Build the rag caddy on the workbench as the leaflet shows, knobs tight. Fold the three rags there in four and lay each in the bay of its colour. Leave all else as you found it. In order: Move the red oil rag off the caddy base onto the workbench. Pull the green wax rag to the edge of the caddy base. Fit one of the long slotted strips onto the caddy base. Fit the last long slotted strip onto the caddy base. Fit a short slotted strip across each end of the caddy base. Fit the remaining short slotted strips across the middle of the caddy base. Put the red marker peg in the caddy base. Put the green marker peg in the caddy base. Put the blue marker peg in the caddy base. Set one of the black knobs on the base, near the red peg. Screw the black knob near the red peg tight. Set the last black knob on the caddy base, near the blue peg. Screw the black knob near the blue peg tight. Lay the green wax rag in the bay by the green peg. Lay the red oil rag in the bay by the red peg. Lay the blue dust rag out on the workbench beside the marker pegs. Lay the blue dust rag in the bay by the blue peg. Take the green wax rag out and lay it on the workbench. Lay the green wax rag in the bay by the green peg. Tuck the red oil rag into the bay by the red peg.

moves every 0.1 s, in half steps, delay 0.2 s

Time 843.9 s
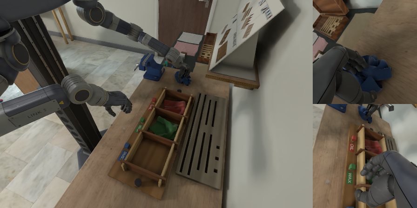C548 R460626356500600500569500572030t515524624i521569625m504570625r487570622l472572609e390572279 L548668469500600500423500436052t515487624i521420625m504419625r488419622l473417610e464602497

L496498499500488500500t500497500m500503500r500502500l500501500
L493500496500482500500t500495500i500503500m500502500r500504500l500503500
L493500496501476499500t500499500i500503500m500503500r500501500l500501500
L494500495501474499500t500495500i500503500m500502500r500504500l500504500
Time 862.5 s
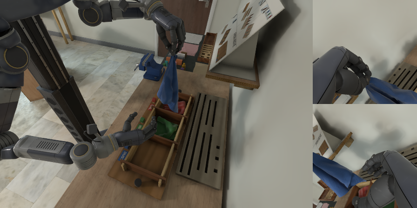C548 R489617340534509594594500466060t515510624i521584625m504584625r487585622l472586609e370618309 L514568376524594476434534566000t516452621i522444625m504445625r488448622l472446609e493563476

hold
hold
hold
L498500506
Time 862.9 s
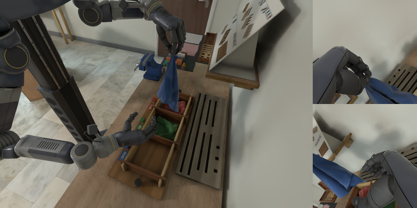C548 R490617340534509594594500466060t515510624i521584625m504584625r487585622l472586609e370618309 L514568376524594476434534566000t516452621i522444625m504445625r488448622l472446609e493563476

hold
hold
hold
hold
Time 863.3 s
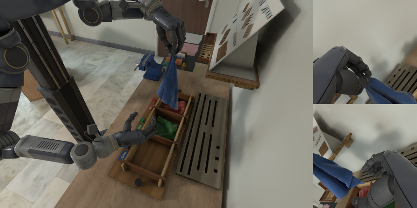C548 R490617340534509594594500466060t515510624i521584625m504584625r487585622l472586609e370618309 L514568376524594476434534566000t516452621i522444625m504445625r488448622l472446609e493564476

hold
hold
hold
hold
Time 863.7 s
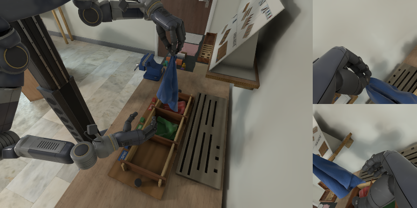C548 R490617340534509594594500466060t515510624i521584625m504584625r487585622l472586609e370618309 L514568376524594476434534566000t516452621i522444625m504445624r488448622l472446609e493564476

hold
hold
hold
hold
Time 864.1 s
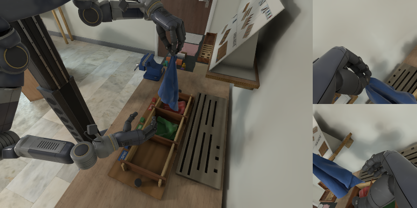C548 R490617340534509594594500466060t515510624i521584625m504584625r487585622l472586609e370618309 L514568376524594476434534566000t516452621i522444625m504445625r488448622l472446609e493564476

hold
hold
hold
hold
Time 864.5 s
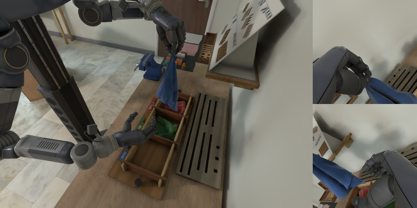C548 R490617340534509594594500466060t515510624i521584625m504584625r487585622l472586609e370618309 L514568376524594476434534566000t516452621i522444625m504445625r488448622l472446609e493564476

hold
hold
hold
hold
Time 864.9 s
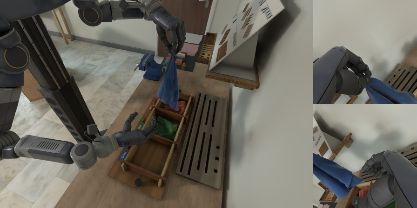C548 R490617340534509594594500466060t515510624i521584625m504584625r487585622l472586609e370618309 L514568376524594476434534566000t516452621i522444625m504445625r488448622l472446609e493564476

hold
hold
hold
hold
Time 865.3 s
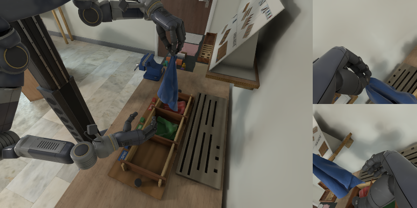C548 R490617340534509594594500466060t515510624i521584625m504584625r487585622l472586609e370618309 L514568376524594476434534566000t516452621i522444625m504445625r488448622l472446609e493564476

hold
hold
B496500500
B485500500
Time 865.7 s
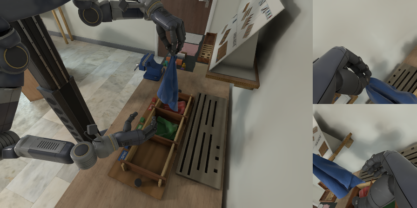C548 R490617340534509594594500466060t515510624i521584625m504584625r487585622l472586609e370618309 L514568376524594476434534566000t516452621i522444625m504445625r488448622l472446609e493564476

B471500500
B458500501
B449500501
B442500500
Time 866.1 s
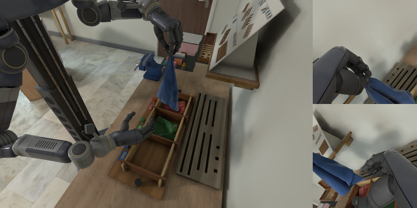C548 R483618343534509594594500466060t515510624i521584625m504584625r487585622l472586609e359618313 L508569378524594476433534566000t516452621i522444625m504445625r488448622l472446609e482564481

B440500500
B443499501
B449499501
B458500500
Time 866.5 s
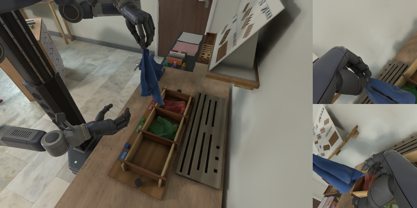C548 R457617353534509594594500466060t515510624i521584625m504584625r487585622l472586609e335618321 L481567388525594476434535566000t516452621i522444625m504445624r488448622l472446609e458564489

B470500500
B484500500
hold
hold
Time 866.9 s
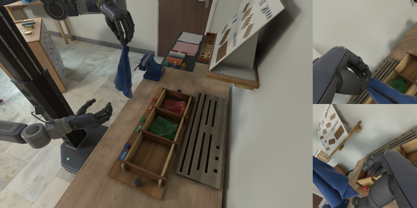C548 R441617358534509594594500466060t515510624i521584625m504584625r487585622l472586609e323618326 L466567394525594476433535566000t516452621i522444625m504445625r488448622l472446609e445564494

hold
hold
hold
hold
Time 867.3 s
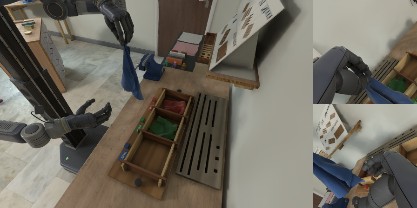C548 R443618357534509594594500466060t515510624i521584625m504584625r487585622l472586609e323618326 L468568393524594476433534566000t516452621i522444625m504445625r488448622l472446609e445564494

hold
R500500500
hold
hold
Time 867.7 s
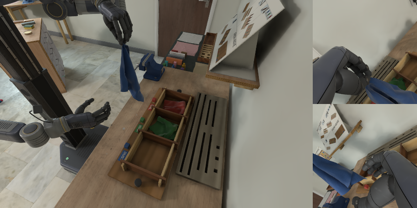C548 R442617358534509594594500466060t515510624i521584625m504584625r487585622l472586609e322618326 L466567394525594476433535566000t516452621i522444625m504445625r488448622l472446609e445564494

hold
hold
hold
hold
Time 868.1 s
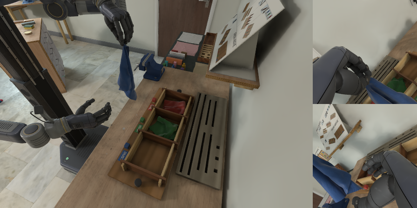C548 R442617358534509594594500466060t515510624i521584625m504584625r487585622l472586609e322618326 L467568394524594476433534566000t516452621i522444625m504445625r488448622l472446609e445564494

hold
hold
hold
hold
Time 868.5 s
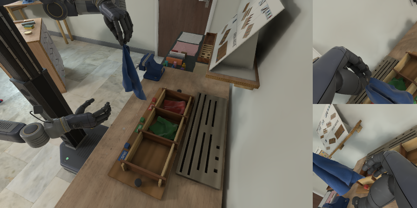C548 R442617358534509594594500466060t515510624i521584625m504584625r487585622l472586609e322618326 L467568394524594476433534566000t516452621i522444625m504445625r488448622l472446609e445564494

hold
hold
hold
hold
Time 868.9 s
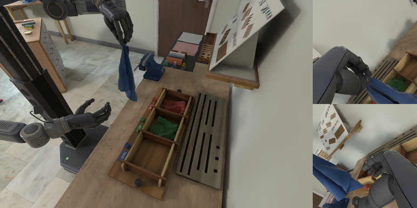C548 R442617358534509594594500466060t515510624i521584625m504584625r487585622l472586609e322618326 L467568394524594476433534566000t516452621i522444625m504445625r488448622l472446609e445564494

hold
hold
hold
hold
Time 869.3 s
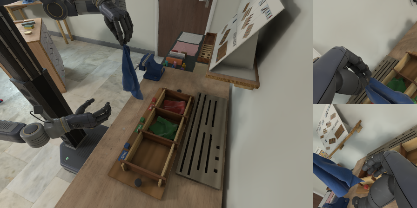C548 R442617358534509594594500466060t515510624i521584625m504584625r487585622l472586609e322618326 L467568394524594476433534566000t516452621i522444625m504445625r488448622l472446609e445564494

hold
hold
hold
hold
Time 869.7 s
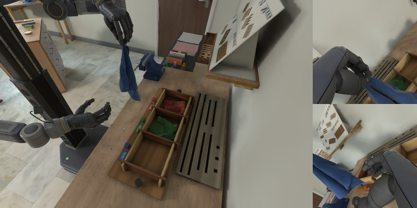C548 R442617358534509594594500466060t515510624i521584625m504584625r487585622l472586609e322618326 L467568394524594476433534566000t516452621i522444625m504445625r488448622l472446609e445564494

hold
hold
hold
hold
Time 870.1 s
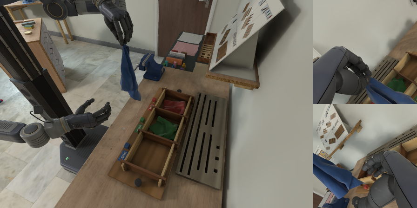C548 R442617358534509594594500466060t515510624i521584625m504584625r487585622l472586609e322618326 L467568394524594476433534566000t516452621i522444625m504445625r488448622l472446609e445564494

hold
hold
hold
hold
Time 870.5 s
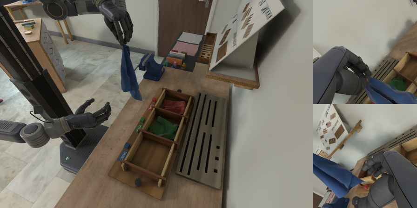C548 R442617358534509594594500466060t515510624i521584625m504584625r487585622l472586609e322618326 L467568394524594476433534566000t516452621i522444625m504445625r488448622l472446609e445564494

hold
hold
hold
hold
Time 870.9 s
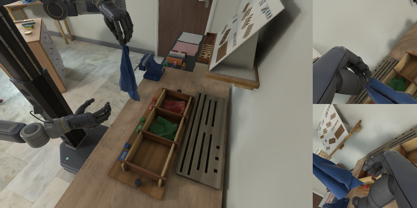C548 R442617358534509594594500466060t515510624i521584625m504584625r487585622l472586609e322618326 L467568394524594476433534566000t516452621i522444625m504445625r488448622l472446609e445564494

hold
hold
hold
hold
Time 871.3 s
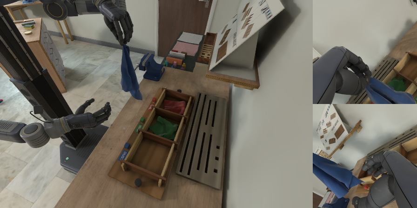C548 R442617358534509594594500466060t515510624i521584625m504584625r487585622l472586609e322618326 L467568394524594476433534566000t516452621i522444625m504445625r488448622l472446609e445564494

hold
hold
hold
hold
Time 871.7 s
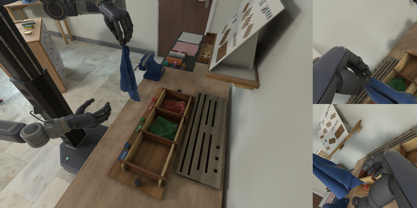C548 R442617358534509594594500466060t515510624i521584625m504584625r487585622l472586609e322618326 L467568394524594476433534566000t516452621i522444625m504445625r488448622l472446609e445564494

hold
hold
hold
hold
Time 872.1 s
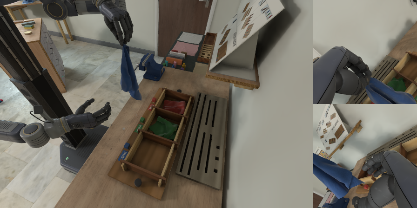C548 R442617358534509594594500466060t515510624i521584625m504584625r487585622l472586609e322618326 L467568394524594476433534566000t516452621i522444625m504445625r488448622l472446609e445564494

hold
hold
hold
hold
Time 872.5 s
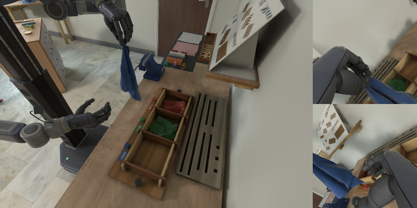C548 R442617358534509594594500466060t515510624i521584625m504584625r487585622l472586609e322618326 L467568394524594476433534566000t516452621i522444625m504445625r488448622l472446609e445564494

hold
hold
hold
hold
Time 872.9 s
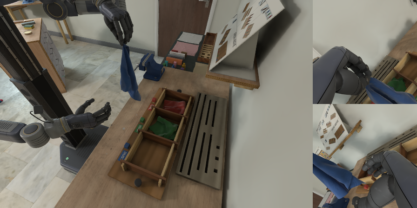C548 R442617358534509594594500466060t515510624i521584625m504584625r487585622l472586609e322618326 L467568394524594476433534566000t516452621i522444625m504445625r488448622l472446609e445564494

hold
R502498504501500499500 L496492504500504500500
R505500507505500497500 L493484505500508500500
R508500509508500497500 L492476506500512500500
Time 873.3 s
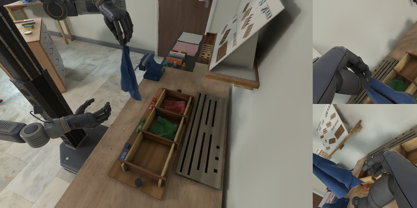C548 R442617358534508594594500466060t515510624i521584625m504584625r487585622l472586609e323619326 L466567394524594476434534567000t516452621i522444625m504445625r488448622l472446609e445564494

R511498512510500498500 L491472508500516500500
R512498513511500497500 L491470508499518499500
R511500512511500497500 L492472509500518500500
R511500512511500497500 L492472509500518500500
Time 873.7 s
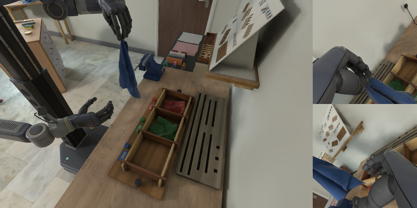C548 R445617360533501594594500467060t515510624i521584625m504584625r487585622l472586609e326622330 L465562395521594473442535574000t516452621i522444625m504445625r488448622l472446609e444563496

R512500511510502495500 L491470508500516500500
R512498513510502495500 L489470506500516500500
R511498512511500497500 L489472506500518500500
R511498512511500497500 L489472506500518500500e500490500
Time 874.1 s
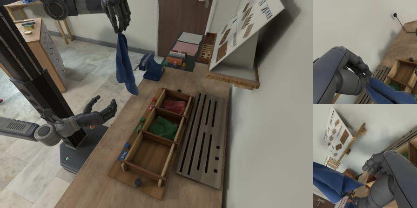C548 R448617363534492594594500466060t515510624i521584625m504584625r487585622l472586609e329625334 L463556396518594471452534581000t516452621i522444625m504445625r488448622l472446609e444562496

R512500511511500497500 L491470508500516500500
R512500511510500495500 L491470508500516500500
R511500512510500495500 L491472508500518500500
R511498512511500497500 L490472505500518500500
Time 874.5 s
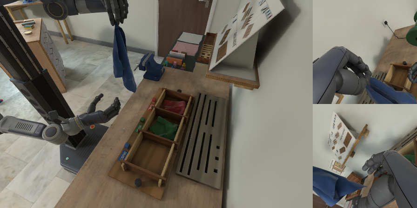C548 R451616365533484593594500466060t515510624i521584625m504584625r487585622l472586609e332627338 L461549398514594469463534586000t516452621i522444625m504445625r488448622l472446609e444561496

R511500512511500497500 L490470505500518500500
R511500512511502497500 L489470506500516500500
R512500511511502497500 L491470508500516500500
R512498511510500495500 L491472508500518500500
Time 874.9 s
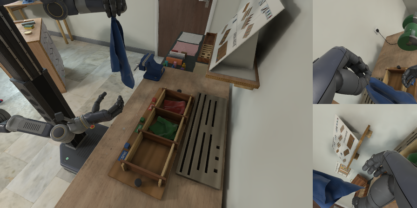C548 R454616367533475591594500466060t515510624i521584625m504584625r487585622l472586609e336629341 L460543399509594467475534591000t516452621i522444625m504445625r488448622l472446609e445559494

R511498512511500497500 L489472506500518500500
R511500512511500497500 L490470505500516500500
R511500512511500497500 L490470505500516500500
R511500512511500497500 L489470506500518500500
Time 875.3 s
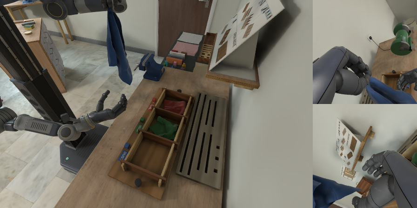C548 R457616370532467589594500466060t515510624i521584625m504584625r487585622l472586609e339630344 L458537400505594466487534593000t516452621i522444625m504445625r488448622l472446609e446557491

R511500512510502495500e519506517 L489474506500516500500
R508498509508502497500e517506517 L492478506500512500500
R505498507507500498500e512504511 L495484503500510500500
L496492502
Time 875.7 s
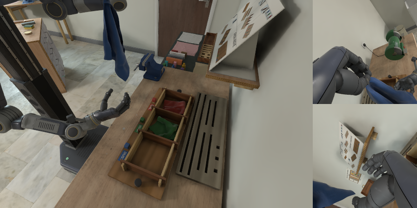C548 R460616372531460586594500466060t515510624i521584625m504584625r487585622l472586609e342631346 L457532401501594466497534594000t516452621i522444625m504445625r488448622l472446609e447554488

hold
hold
hold
hold
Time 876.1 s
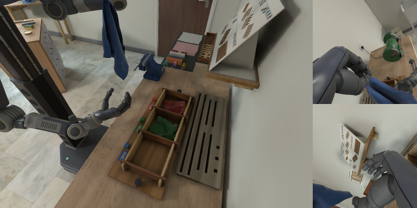C548 R460616372531458585594500466060t515510624i521584625m504584625r487585622l472586609e343631348 L456531401500594466500534594000t516452621i522444625m504445625r488448622l472446609e447553487

L496498499
hold
hold
hold
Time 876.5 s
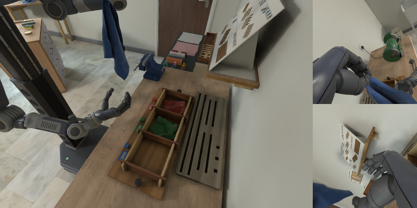C548 R460616372531458585594500466060t515510624i521584625m504584625r487585622l472586609e343631348 L456530401500594466500534594000t516452621i522444625m504445625r488448622l472446609e447553487

hold
hold
hold
hold
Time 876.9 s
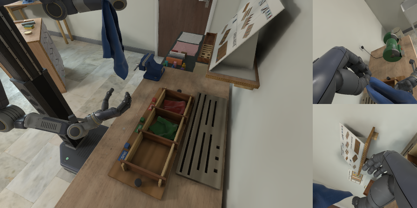C548 R460616372531458585594500466060t515510624i521584625m504584625r487585622l472586609e343631348 L456530401500594466500534594000t516452621i522444625m504445625r488448622l472446609e447553487

hold
hold
hold
hold
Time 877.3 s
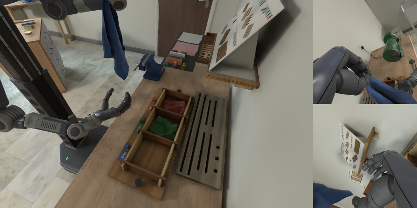C548 R460616372531458585594500466060t515510624i521584625m504584625r487585622l472586609e343631348 L456530401500594466500534594000t516452621i522444625m504445625r488448622l472446609e447553487

hold
hold
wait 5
R496498502500502500500 L497500500500496500500e499498504
R495498503e498504511 L496500499500492500500e496494510
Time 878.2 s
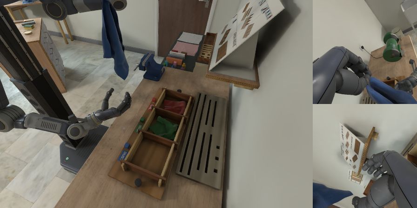C548 R460616372531458585594500466060t515510624i521584625m504584625r487585622l472586609e343631348 L456530401500594466500534594000t516452621i522444625m504445625r488448622l472446609e447553487

R495496503497504500500e498504514 L494498498500488500500
R496496504497504500500 L496498496500486500500
R496496504499506501500 L497498495500484500500
R496496504 L497500495500484500500
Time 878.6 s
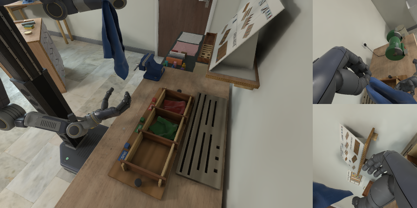C548 R460615373533459585593500463060t515510624i521584625m504584625r487585622l472586609e342632350 L456530400503594466492534594000t516452621i522444625m504445625r488448622l472446609e446551489

R496496504500504500500 L496500496500484500500
R496498504497506500500 L496500496500484500500
R496496504497506500500 L496498496500484500500
R496496504499504501500 L496498496499486499500
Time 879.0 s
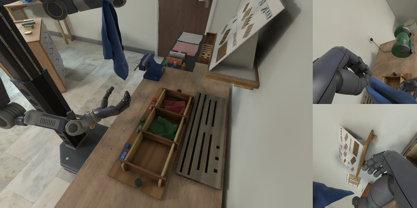C548 R460615374537460584592500460060t515510624i521584625m504584625r487585622l472586609e340633353 L456531399507594467480534592000t516452621i522444625m504445625r488448622l472446609e446550491

R495496503499504501500 L496498496499486499500
R495496503499504499500t500502500i500499500r501499500 L498500496500484500500
R496496504499506499500t500501500m500499500 L497500495501484499500
R496496504499506501500 L497498495501484499500
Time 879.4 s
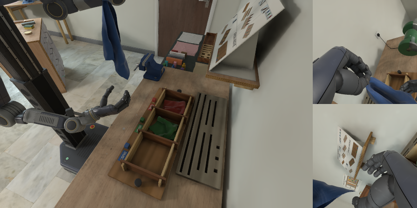C548 R460614375540461583590500457059t515510624i521584625m504584625r487585622l472586609e339633356 L456531398511594467470535589000t516451621i522444625m504445624r488448622l472446609e445548492

R496496504499504501500 L496498496500484500500
R496496504499504501500l500499500 L496498496500484500500
R496496504499506501500 L497498495500484500500
R496496504 L497500495500484500500e501494493
